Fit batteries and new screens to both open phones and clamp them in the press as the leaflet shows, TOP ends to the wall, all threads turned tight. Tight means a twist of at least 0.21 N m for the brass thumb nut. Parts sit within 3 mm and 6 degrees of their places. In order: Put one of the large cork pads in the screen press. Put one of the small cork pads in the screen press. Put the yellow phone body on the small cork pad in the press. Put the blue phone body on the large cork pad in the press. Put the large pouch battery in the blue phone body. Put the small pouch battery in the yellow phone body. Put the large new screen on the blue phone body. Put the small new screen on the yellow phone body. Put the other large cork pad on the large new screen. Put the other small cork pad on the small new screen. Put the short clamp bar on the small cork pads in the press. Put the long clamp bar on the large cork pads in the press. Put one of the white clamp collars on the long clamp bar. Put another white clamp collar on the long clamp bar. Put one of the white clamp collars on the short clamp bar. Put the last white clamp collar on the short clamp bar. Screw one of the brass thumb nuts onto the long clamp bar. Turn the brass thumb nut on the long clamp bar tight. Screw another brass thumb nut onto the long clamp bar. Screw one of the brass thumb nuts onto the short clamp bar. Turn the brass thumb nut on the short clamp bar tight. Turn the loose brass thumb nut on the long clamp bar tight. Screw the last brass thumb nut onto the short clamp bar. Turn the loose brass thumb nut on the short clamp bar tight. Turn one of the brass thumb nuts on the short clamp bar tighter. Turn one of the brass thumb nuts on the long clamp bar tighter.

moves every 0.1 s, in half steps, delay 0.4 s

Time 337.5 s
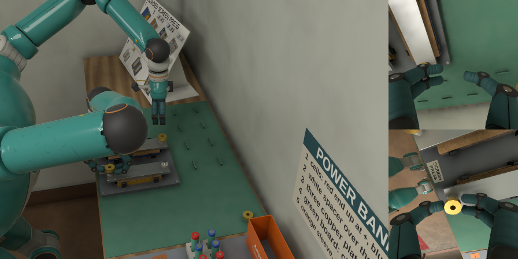C536 R440709484500600500597500526027t500477629i512521630m488522631e465625418 L472699540500600500500500600033t500526630i512476630m488476631e419611582

R500500500500382500500i500495500m500495500e503510497
R500500500500390500500i500495500m500495500
R500502500500432500500i500495500m500495500
R500502500500478500500i500499500m500495500
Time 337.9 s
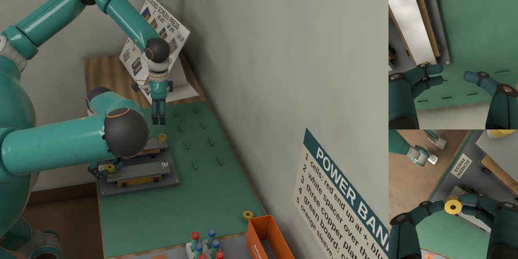C536 R440709484500600500541500591027t500477629i512521630m488521631e466627418 L472699540500600500500500600033t500526630i512476630m488476631e418611582

R500500500500496500500i500501500m500495500
Rt500502499i500498499m500499499
R501500497t500504498i500496498m500499498
R501500497500510500500t500506498i500495498m500497498
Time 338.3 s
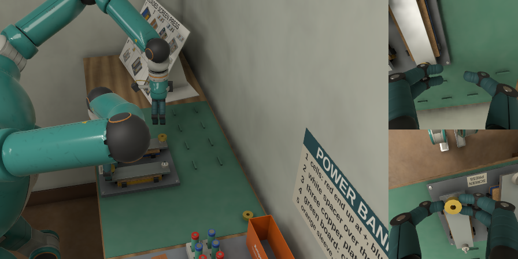C536 R440709485500600500490500599022t500477630i512517631m488515631e466628417 L472699540500600500500500600033t500526630i512476630m488476631e419611582

R499500498500550500500e495490504
R500500500500594500500i500495498m500496498
R500500500500614500500e497490503
R500500500500618500500
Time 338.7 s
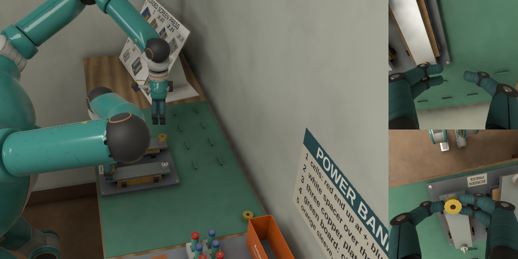C536 R440709484500600500492500600020t500479629i512517631m488515630e466628417 L472699540500600500500500600033t500526630i512476630m488476631e418611582

R500500500500618500500t500503499i500496499m500497499e497490503
R500500500501618502500i500496498
R500500500503618501500t500504498m500496498e496488500
R500500500500618500500
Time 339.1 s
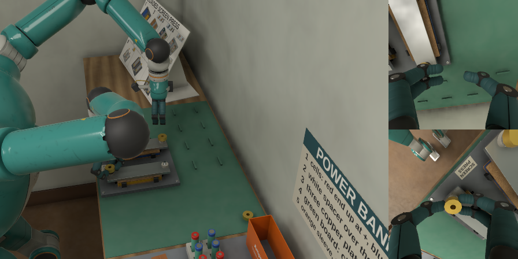C536 R440709484500600500565500576019t500479629i512516630m488515630e466626418 L472699540500600500500500600033t500526630i512476630m488476631e419611582

R501500502500618500500i500496498
R501500502500618500500e497488503
R501500502500618500500
R501500502500618500500e496488506 L500500500
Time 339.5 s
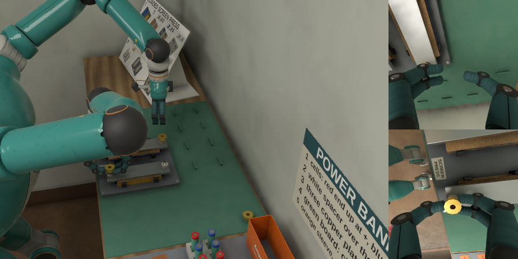C536 R440709484500600500600500497019t500479629i512516630m488514630e465624418 L472699540500600500500500600033t500526630i512476630m488476631e419611582

R501500502501618502500
R501500502500618500500e495484504
R503500501500618500500
R503500501500618500500
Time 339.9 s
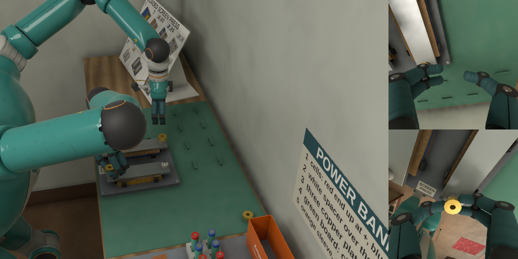C536 R440709484500600500560500420019t500479629i512516630m488514630e465622419 L472699540500600500500500600033t500526630i512476630m488476631e418611582

R503500501500618500500e495486504
R503500501500618500500
R503500501500618500500
R503500501501618502500e494484505
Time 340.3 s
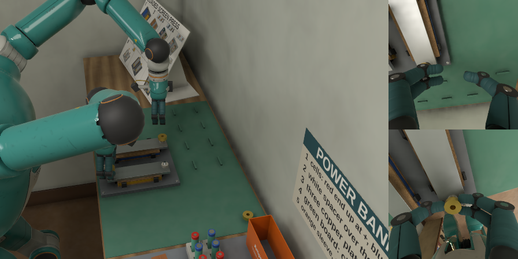C536 R439709484500600500474500404019t500479629i512516630m488514630e464620420 L472698540500600500500500600033t500526630i512476630m488476631e418611582

R503500501501618502500
R502500499500618500500
R502500499500620500500e494486505
R502500499500614500500t500503499m500498500
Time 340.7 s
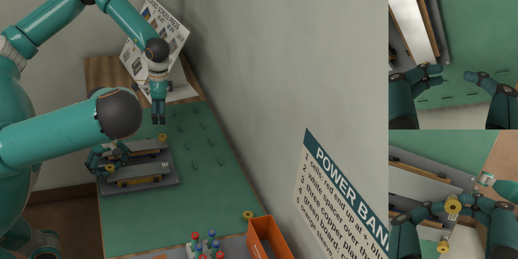C536 R440709484500600500408500460019t500479629i512516630m488514630e463616421 L472699540500600500500500600033t500526630i512476630m488476631e418611582

R500500500501586502500t500501500i500499500m500499500
R500500500501554502500t500499500i500501500m500501500
R500500500500510500500t500498500i500502500m500502500e498494501
R500500500500468500500t500497500i500503500m500503500e498496501
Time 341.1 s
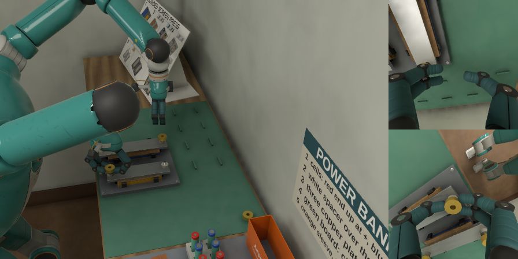C536 R440709484500600500411500546019t500479629i512516630m488515630e461613423 L472699540500600500500500600033t500526630i512476630m488476631e419611582

R500500500500426500500t500497500i500503500m500503500
R500500500499396498500t500499500
R501500497499384498500i500502500m500504500
R500500500500382500500t500501500e506512493
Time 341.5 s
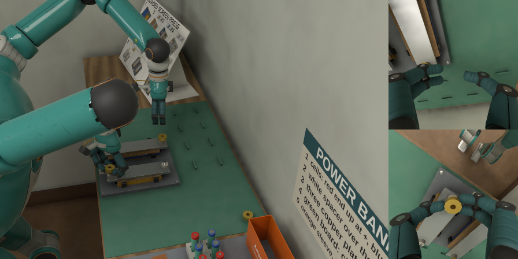C536 R440709484500600500417500555023t500477629i512518631m488517631e461612423 L472699540500600500500500600033t500526630i512476630m488476631e418611582

R500500500500382500500
R500500500499382498500t500501500
R500500500499384498500e505510496
R500500500500382500500
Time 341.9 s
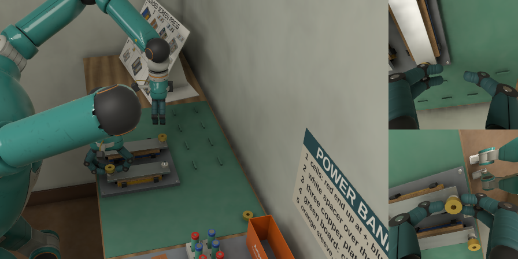C536 R440709484500600500403500475028t500476629i512521631m488520631e462616421 L472699540500600500500500600033t500526630i512476630m488476631e418611582

R500500500500382500500e503508497
R500500500500382500500
R500500500500382500500
R500500500499382498500e505510496
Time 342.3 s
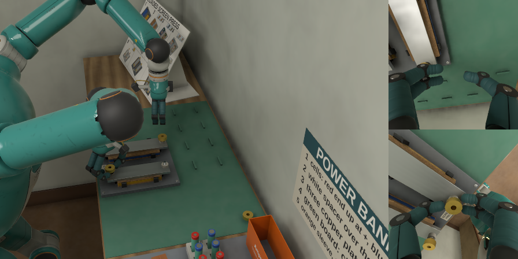C536 R440709484500600500459500409027t500477629i512521631m488521631e464619420 L472699540500600500500500600033t500526630i512476630m488476631e419611582

R500500500499384498500
R500500500500382500500e502508499
R500502500500382500500
R500500500500382500500
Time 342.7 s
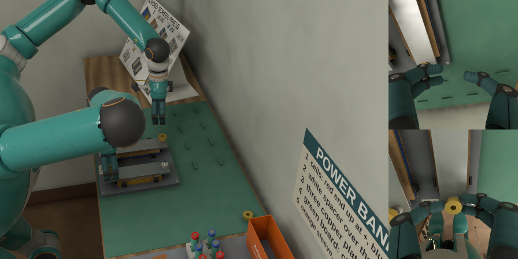C536 R440709484500600500546500411027t500477629i512521631m488521631e464621419 L472699540500600500500500600033t500526630i512476630m488476631e418611582

R500500500500382500500e503510497
R502500499500382500500
R500500500500382500500e501504497
R500500500500384500500
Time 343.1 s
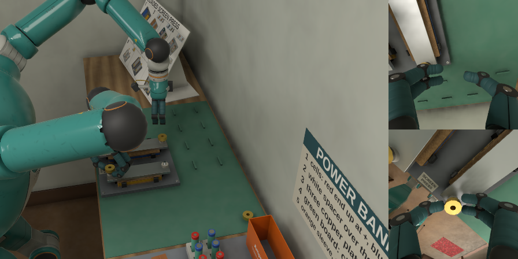C536 R440709484500600500598500480027t500477629i512521631m488521631e465624419 L472699540500600500500500600033t500526630i512476630m488476631e418611582

R500500500499382498500
R500500500499382498500t500504500i500496500m500496500e505510496
R500500500500382500500t500501500i500495500m500495500e501502497
R500500500500390500500i500495500m500495500
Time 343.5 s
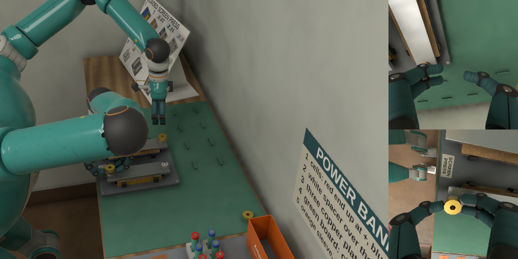C536 R440709484499600500577501564027t500477629i512521631m488521631e466626418 L472699540500600500500500600033t500526630i512476630m488476631e419611582

R502502499500432500500t500499500i500495500m500495500
R502500499500476500500i500499500m500495500
Rm500495500
R499500498t500502500i500498499m500499499
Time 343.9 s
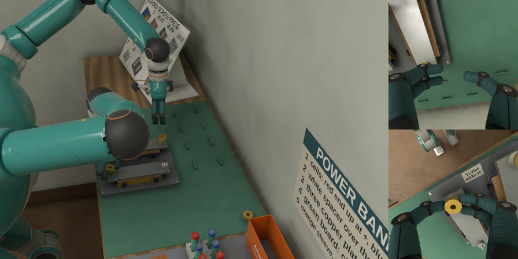C536 R440709484500600500500500600022t500478629i512517631m488517631e466628418 L472698540500600500500500600033t500526630i512476630m488476631e418611582

R499500498500510500500t500504499i500496498m500498498
R499500498500550500500t500506497i500495497m500497497
R499500498500594500500m500496497e497492503
R500500500500614500500t500505498i500494498m500495498
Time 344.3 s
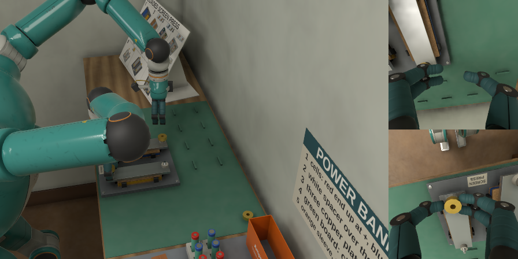C536 R440709485500600500489500599021t500478630i512517631m488515631e466628417 L472699540500600500500500600033t500526630i512476630m488476631e418611582

R500500500501618502500e496490502
R500500500501618502500
R498500501500616500500e498488501
R498500501500616500500
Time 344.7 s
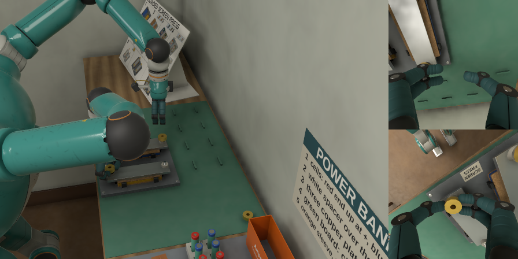C536 R440709484500600500547500588019t500480629i512516631m488515630e466627418 L472698540500600500500500600033t500526630i512476630m488476631e418610582

R500500500500618500500e497490503
R501500502500618500500
R501500502500618500500e497488503
R501500502503618501500
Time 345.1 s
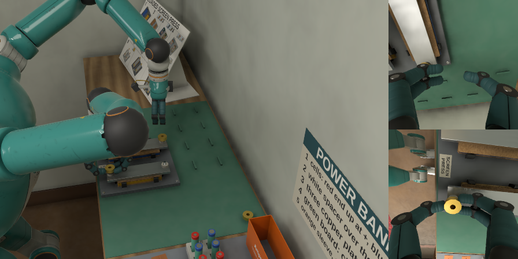C536 R440709484500600500598500519019t500479629i512516631m488514631e465625418 L472698540500600500500500600033t500526630i512476630m488476631e418611582

R501500502502618499500e495486504
R501500502500618500500
R502500504501618502500e496490506
R503500503501618502500
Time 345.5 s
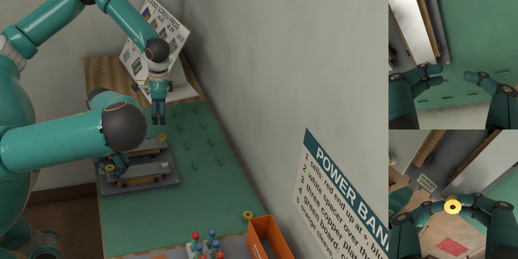C536 R440709484500600500576500435019t500479629i512516631m488514631e465623419 L472699540500600500500500600033t500526630i512476630m488476631e418611582

R503500501500616500500e495484504
R503500501500616500500
R503500501500618500500
R503500501501620502500e495490504
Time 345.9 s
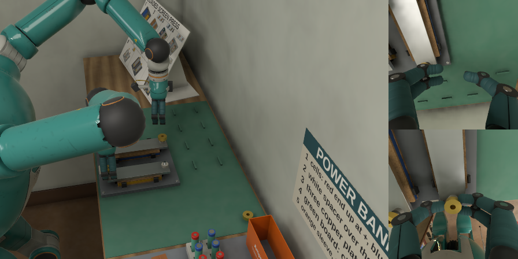C536 R439709484500600500496500400019t500479629i512516631m488514631e464620420 L472699540500600500500500600033t500526630i512476630m488476631e418611582

R503500501501618502500
R503500501500618500500e495486504
R502500499500618500500e493482508
R502500499501618502500
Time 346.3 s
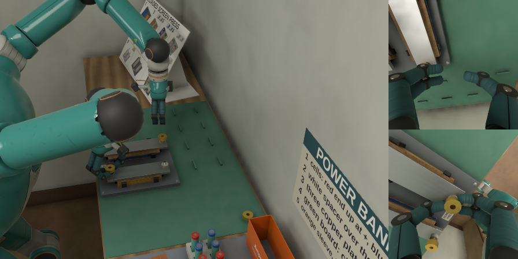C536 R439709484500600500419500441019t500479629i512516631m488514631e463618421 L472699540500600500500500600033t500526630i512476630m488476631e419611582

R502500499501612502500t500504498i500496498m500497499e494486505
R502500499501588502500t500501500i500499500m500499500
R500500500500554500500t500499500i500501500m500501500
R499500498500508500500t500498500i500502500m500502500
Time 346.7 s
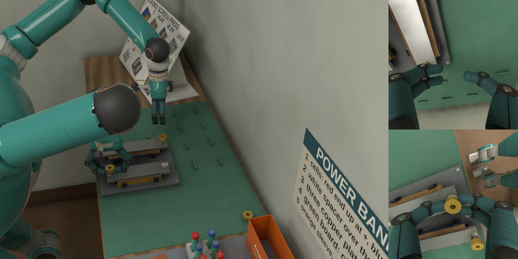C536 R440709484500600500403500526019t500479629i512516631m488514631e462615422 L472698540500600500500500600033t500526630i512476630m488476631e418611582

R499500498500466500500t500497500i500503500m500503500
R500500500500426500500t500496500i500503500m500504500e503508497
R500500500499398498500t500498500
R500500500499386498500t500501500i500503500m500504500
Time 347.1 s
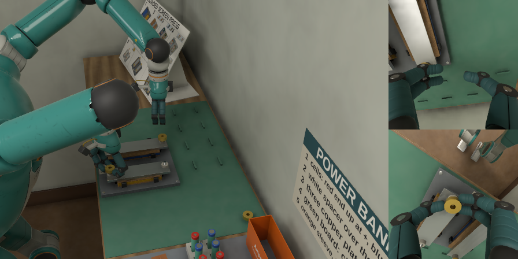C536 R440709484500600500422500563022t500478630i512517631m488516631e461613423 L472699540500600500500500600033t500526630i512476630m488476631e419611582

R500500500500382500500i500502499m500503499e505512496
R502500499500382500500
R500500500499382498500t500501500
R500502500499382498500e505514497
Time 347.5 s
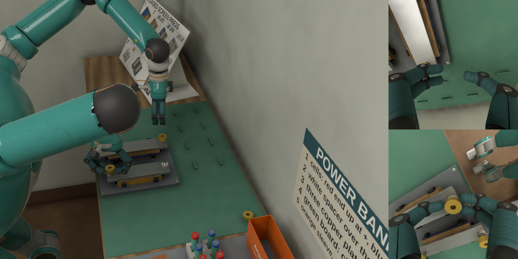C536 R440709484500600500400500498028t500475630i512520631m488520631e462616421 L472699540500600500500500600033t500526630i512476630m488476631e418611582

R500500500500382500500
R500500500500382500500e503508497
R500500500499382498500
R500500500499382498500
